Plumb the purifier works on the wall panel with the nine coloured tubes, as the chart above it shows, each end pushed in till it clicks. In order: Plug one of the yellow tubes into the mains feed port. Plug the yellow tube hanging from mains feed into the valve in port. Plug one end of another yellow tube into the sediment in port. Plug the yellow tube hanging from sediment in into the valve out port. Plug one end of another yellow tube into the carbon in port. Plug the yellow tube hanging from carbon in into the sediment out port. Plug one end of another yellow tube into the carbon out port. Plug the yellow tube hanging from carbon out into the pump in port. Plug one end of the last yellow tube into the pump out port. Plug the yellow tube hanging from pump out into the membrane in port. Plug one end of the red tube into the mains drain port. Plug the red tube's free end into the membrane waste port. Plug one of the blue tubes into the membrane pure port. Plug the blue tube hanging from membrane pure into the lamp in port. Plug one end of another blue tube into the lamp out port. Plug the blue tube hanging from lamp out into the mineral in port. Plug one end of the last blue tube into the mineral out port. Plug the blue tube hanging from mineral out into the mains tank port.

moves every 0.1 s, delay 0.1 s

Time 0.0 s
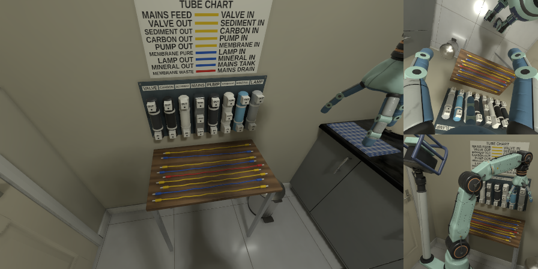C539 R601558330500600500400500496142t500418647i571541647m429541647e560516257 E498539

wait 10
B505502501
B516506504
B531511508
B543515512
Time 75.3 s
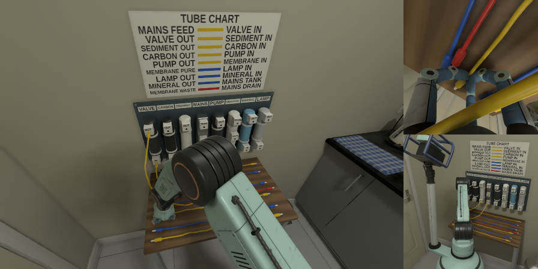C536 R454689337483598512525516405001t500487632i502502632m492505631e502556297 E492536

R500488498t500520484i475484471m522487476
R499483497t500517488i478486478m519488482
R498478496t500515490i481488481m516490485
R497476495
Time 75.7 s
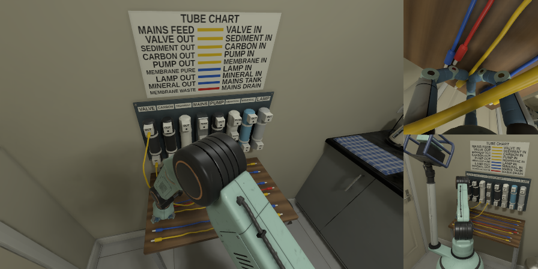C536 R453683337483598512525516405001t500487632i502503633m492505632e504551294 E492536

R495477491i480487480
R494479485
R492483476
R491487470t500516489
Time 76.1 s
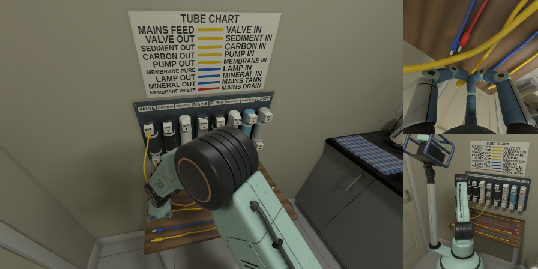C536 R451674331483598512525516405001t500486633i502503633m492505632e506544288 E492536

R491491467
R493495469
R495497477
R496498485
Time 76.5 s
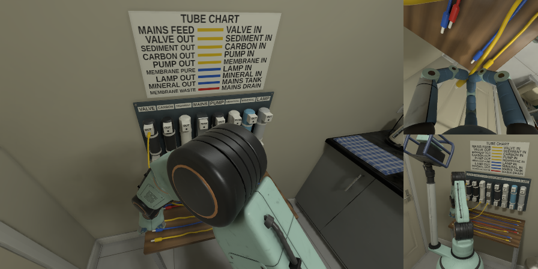C536 R448670318483598512525516405001t500487633i502503633m492505632e505540282 E492536

R498499493
hold
R500500500
hold
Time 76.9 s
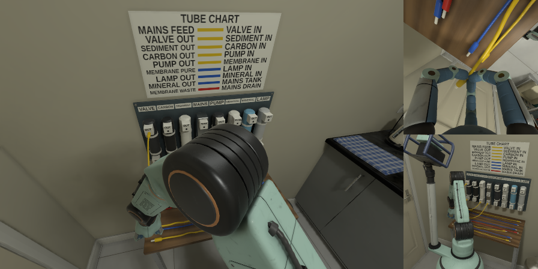C536 R447670315483598512525516405001t500487633i502503633m492505632e504540281 E492536

hold
hold
hold
hold
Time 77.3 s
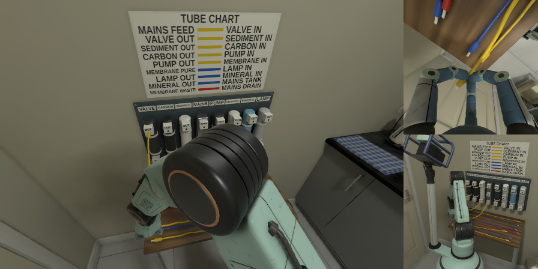C536 R447670315483598512525516405001t500487633i502503633m492505632e504540281 E492536

R500500501
hold
hold
hold
R499492497
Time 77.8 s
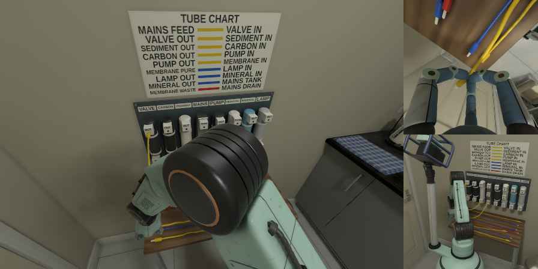C536 R447670315483598512525516405001t500487633i502503633m492505632e504540281 E492536

R499483494
R500470491
R502459488
R505447487t500517487i479486477m518488481
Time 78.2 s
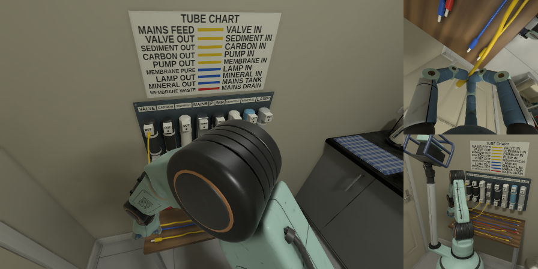C536 R447660313483598512525516405001t500487633i502503633m492505632e510533275 E492536

R509441489
R515438494t500520484i476485472m521487477
R520440500t500522481i473483467m524485472
R525441508t500525479i471482462m526484468
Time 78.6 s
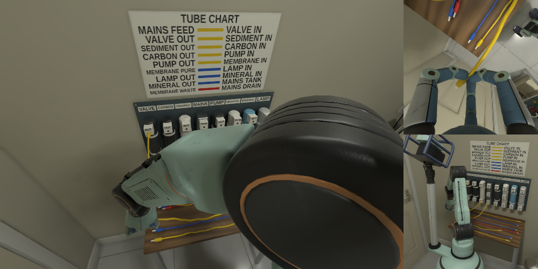C536 R452635309483598512525516405001t500487633i502503633m492505632e526521264 E492536

R528444516t500527475i470481456m528483462
R530448524500502499500t500528472i468480450m530482457
R531453531500505500500t500528472
R531458539499510500500i468480451
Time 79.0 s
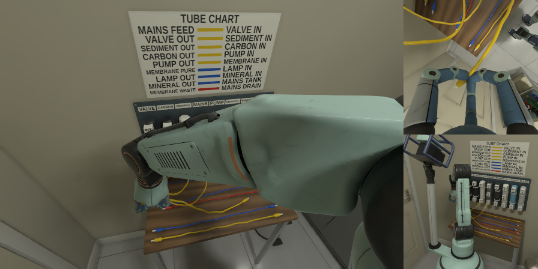C536 R464611317483598513523516404000t500488632i502503633m493505632e539517258 E492536

R530464546499515501500m530482457
R526475551498522501500
R522486555498527502500
R514500557498530502500
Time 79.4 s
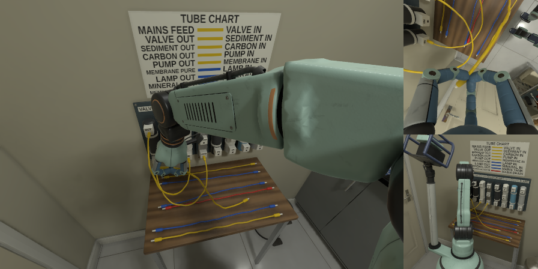C536 R476597337484598514497514401000t500488632i502503633m493505632e539518263 E492536

R507514556499531502500
R498529550499532502500
R490541543499532503500
R484551534499532503500
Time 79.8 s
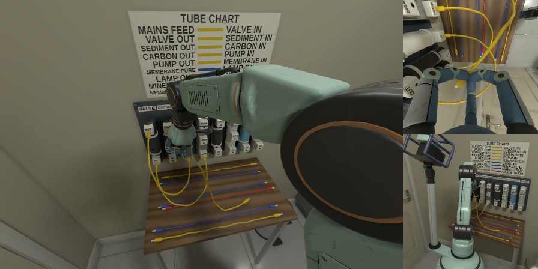C536 R478605360488598517452509413000t500488632i502503633m493505632e530527279 E492536

R480557525499532503500
R477561518498532503500
R476561513498531503500
R477555508499528502500
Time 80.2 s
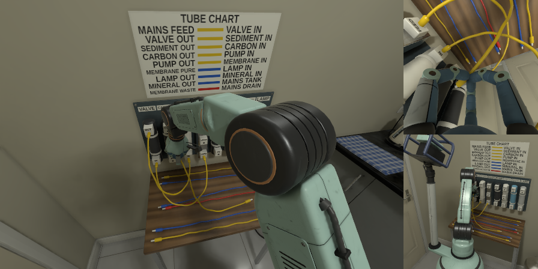C536 R470630370493598518417504444000t500488632i502503633m493505632e520540292 E492536

R480547504499524502500
R486534502500517502500
R491523501500511502500t500527474i468480453m529482459
R495510500t500525477i470481459m528483464
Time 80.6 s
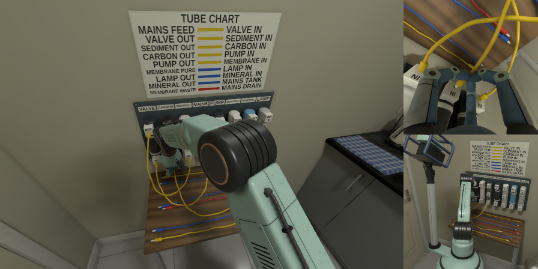C536 R463648372496598519404501473000t500488632i502503633m493505632e513549298 E492536

Rt500522481i472482466m525485470
R500500500500500500500t500519484i475484472m522486476
Rt500516488i479486478m518489482
Rt500516489i480486480m517489483
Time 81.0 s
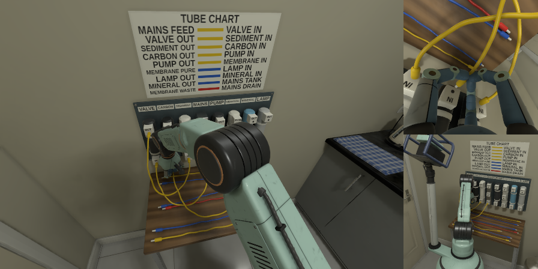C536 R462649372496598519403501476000t500488633i502503633m493505633e512549298 E492536

hold
Rt500516488i480486479
hold
hold
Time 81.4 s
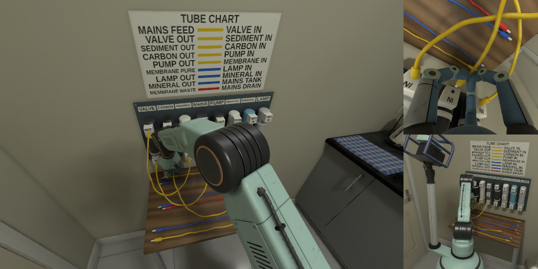C536 R462649372496598519403501476001t500487633i502503634m493505633e512549298 E492536

R500498503503498500500
R500496506505496501500
R500497508
R500499508
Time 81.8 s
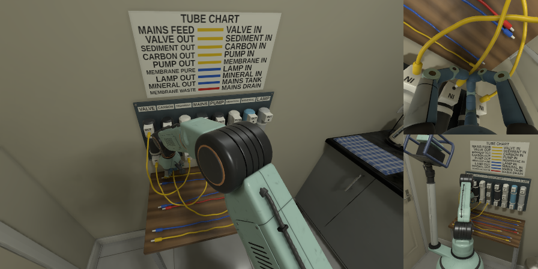C536 R462648375494597523404501472001t500487633i502503634m493505633e513548298 E492536

R499500508
R498500508
R498500508
R498499509t500518486i478485476m519488480
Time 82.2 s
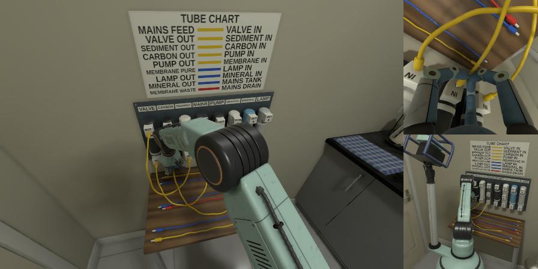C536 R461648378494597523404501472001t500487633i502503634m493505633e512551300 E492536

R498500511t500521483i475484471m522486475
R498501512t500523480i473482465m525485470
R498499514t500525477i471481460m527484465
R497499515t500527474i469480454m529482460
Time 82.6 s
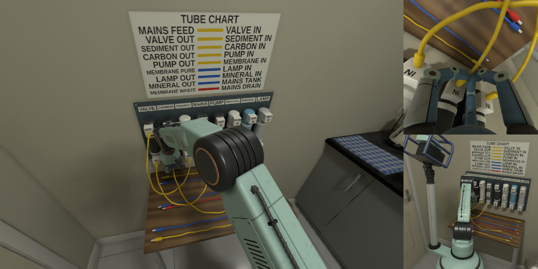C536 R461648381495597522404501473000t500488633i502503633m493505633e511554302 E492536

Rt500529471i468480449m530482455
hold
R498499507
R499499502
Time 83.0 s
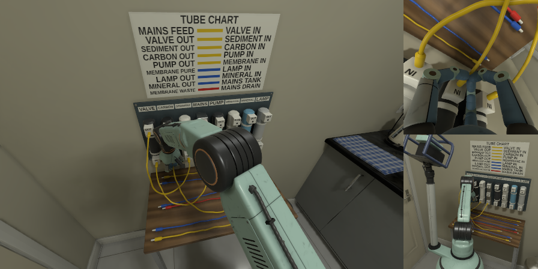C536 R461648381495597522404501473000t500489633i502503633m493505633e511554302 E492536

R500500498m531481455
R500500496
R500499496
Rt500526474i469480455m529482460
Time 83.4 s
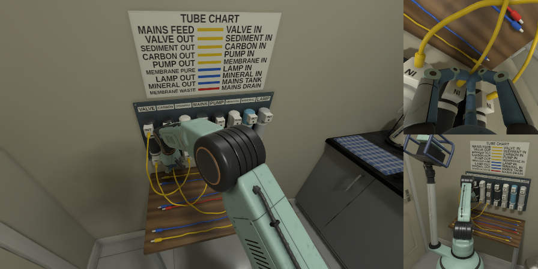C536 R461648379494597523404501472000t500489633i502503633m493505633e512552300 E492536

Rt500528471i468480449m531482455
hold
R500500499
hold
hold
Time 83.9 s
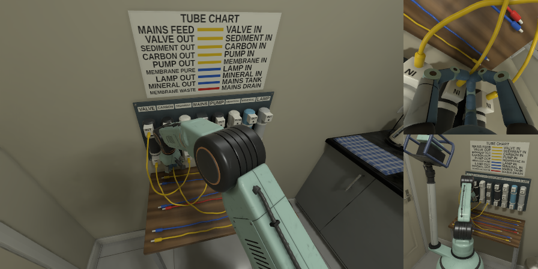C536 R461648379494597523404501472000t500489633i502503633m493505633e512552300 E492536

hold
R500500500
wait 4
R500499499t500525476i471481458m528483462
R501499497t500512489i486490481m515491482
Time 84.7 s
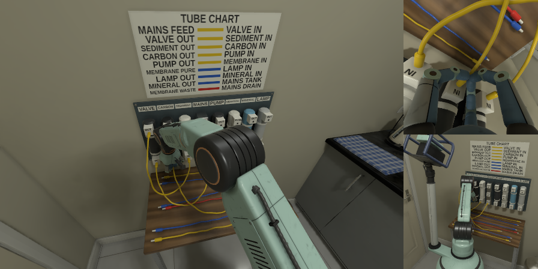C536 R461648380494597523404501472000t500489633i502503633m493505633e512552301 E492536

Rt500495499i508503497m495502497
Rt500491500i516507500m489506500
Rt500490500i519507500m490505501
hold
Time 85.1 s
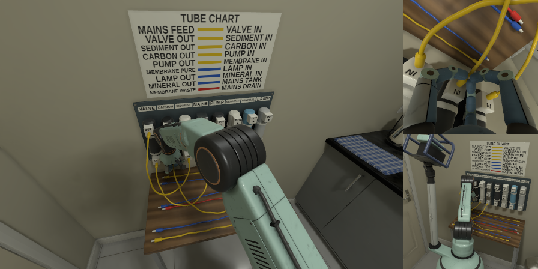C536 R461648379494597523404501472014t500482632i511507632m487508631e512552300 E492536

Rt500498500i505502500
Ri500500501
hold
Rt500501500
